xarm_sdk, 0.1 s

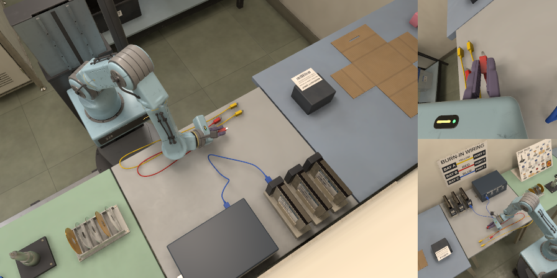R 475 316 919, 8 94 -34, 94 -18 -27, 11. Base. Camera 944 3 1981, -40 22 -89, 54 84 -3
arm.set_servo_cartesian([474.8, 316.4, 919.0, -141.4, -64.0, 43.4])
arm.set_gripper_position(127)
base.move(0.0, 0.0, 0.0)

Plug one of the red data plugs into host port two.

arm.set_servo_cartesian([493.1, 298.6, 923.0, -125.1, -62.6, 23.3])
arm.set_gripper_position(0)
